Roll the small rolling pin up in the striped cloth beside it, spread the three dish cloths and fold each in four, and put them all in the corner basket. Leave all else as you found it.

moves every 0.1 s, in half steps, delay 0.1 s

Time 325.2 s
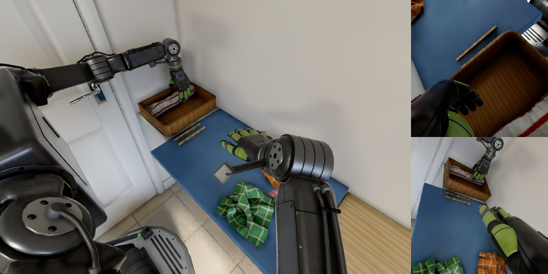C545 R524603324498600508479492597029t556604574i527643596m504653602r482645597l460622585e518575226 L462636460468588535441453565059t515490624i521417625m504416625r488417622l472414609e402583423

L535482455495496496500
L535486455495496496500
L535486455497496497500
L535486455497496497500
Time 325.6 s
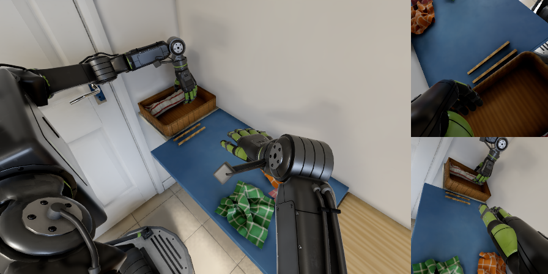C545 R524603324498600508479492597029t556604574i527643596m504653602r482645597l460622585e518575226 L471633450470590531438456565059t515490624i521417625m504416625r488417622l472414609e406584421

L535486455495496496500
L535486455496498494500
L535484455496496494500
L535486455496496494500
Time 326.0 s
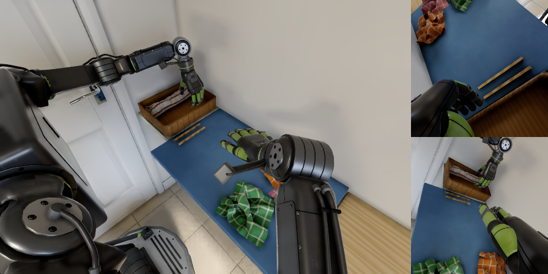C545 R524603324498600508479492597029t556604574i527643596m504653602r482645597l460622585e518575226 L478631442472592528435460565059t515490624i521417625m504416625r488417622l472414609e409585420

L535486457495496496500
L535486455497498497500
L534484454497496495500e524496491
L530484453494496494500e513498492
